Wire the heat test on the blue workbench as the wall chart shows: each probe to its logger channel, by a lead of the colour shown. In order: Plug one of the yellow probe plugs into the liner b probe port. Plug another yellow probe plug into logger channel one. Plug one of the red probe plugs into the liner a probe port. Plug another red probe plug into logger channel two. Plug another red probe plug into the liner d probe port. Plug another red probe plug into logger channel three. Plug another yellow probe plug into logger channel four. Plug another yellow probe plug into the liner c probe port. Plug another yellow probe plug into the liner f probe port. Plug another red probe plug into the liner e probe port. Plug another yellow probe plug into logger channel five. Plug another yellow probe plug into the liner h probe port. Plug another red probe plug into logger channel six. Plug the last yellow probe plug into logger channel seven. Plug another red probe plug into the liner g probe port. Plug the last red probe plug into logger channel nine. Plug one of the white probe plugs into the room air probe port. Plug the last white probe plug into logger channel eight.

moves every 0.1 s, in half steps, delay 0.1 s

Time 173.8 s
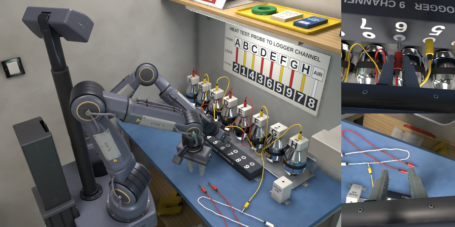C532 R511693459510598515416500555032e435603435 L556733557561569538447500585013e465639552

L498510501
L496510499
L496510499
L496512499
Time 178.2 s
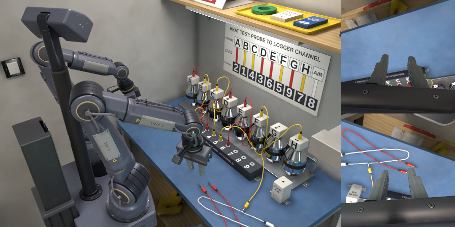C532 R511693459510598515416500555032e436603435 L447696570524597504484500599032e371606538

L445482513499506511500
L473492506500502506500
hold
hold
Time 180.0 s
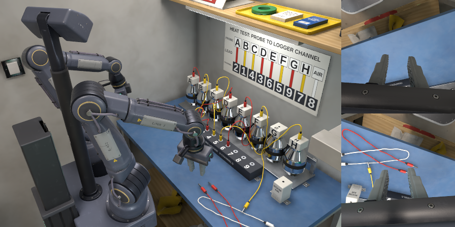C532 R511693459508598515416499554032e437603434 L437693572517598502488500599032e366608531

R521492500500496508500e543498470
R525494499499496509500e553500467
R529494499499494509500e560502463
R535494500499494511500e570504462
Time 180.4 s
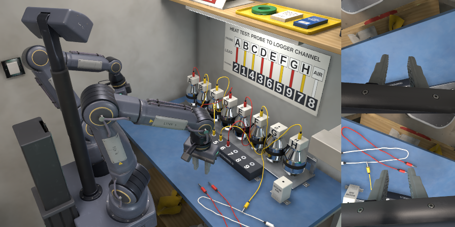C532 R516691459502599515414494551032e446602427 L437693572517598502488500599032e366608531

R539498498497496511500e579510463
R546504499495496512500
R548510500493496512500
R552514501491496513500
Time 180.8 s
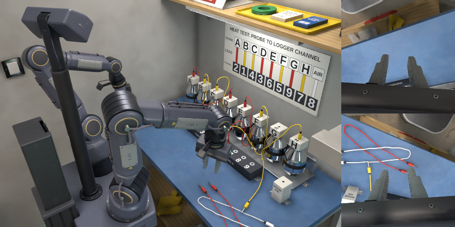C532 R524691459493599513413488548032e463604420 L437693572518598502488500599032e366608531

R555520502490496514500
R559528503489498512500e604540491
R558534505486500510500
R557540508485500511500
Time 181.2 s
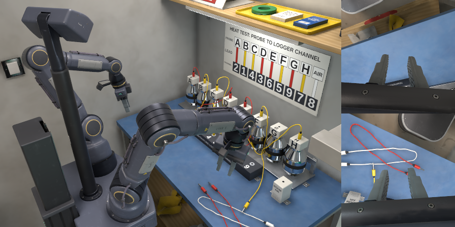C532 R536696460483598505414482547032e485612415 L437693572518598502488500599032e366608531

R555548510483502512500
R552554513480502510500e597564523
R546556515477502507500e588568529
R543560516477502507500e580568536
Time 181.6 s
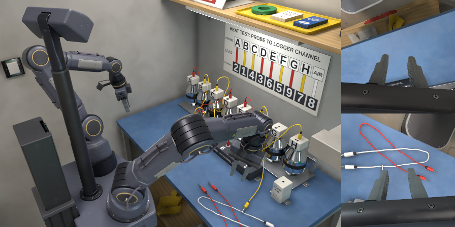C532 R549706462474596493416481551032e506624419 L437693572517598502488500599032e366608531

R537560520476502505500e572566543
R531560520476502505500e564568545
R525558520478502503500e552564547
R520554517478502503500e541560546
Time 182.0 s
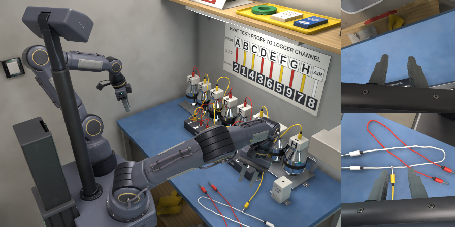C532 R557719466469592477418486555032e523638428 L438693572517598502488500599032e366607531

R514550519479502500500e537558547
R509544516481502500500e529552541
R506540513483502499500e524546537
R503532511485502500500e516538533
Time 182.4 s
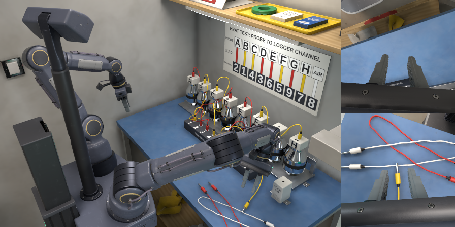C532 R561730470467587463419494558032e530651437 L437693572517598502488500599032e365608531

R503526510487500500500e513532528
R500518506491500499500
R499512504496500499500
hold
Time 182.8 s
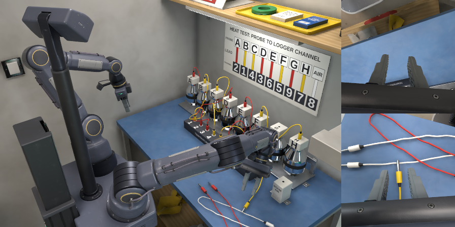C532 R562736472467583455419499559032e533658443 L438693572517598502488500599032e366607531

hold
R498500499
R498508499
R499520498500500500496
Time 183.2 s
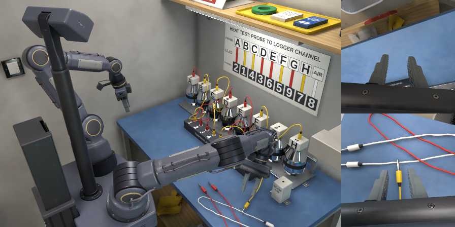C532 R562737472467583455419500559032e534658444 L437693572517598502488500599032e366607531

R500534500
R500542500500500500494
R500546500
R499544498
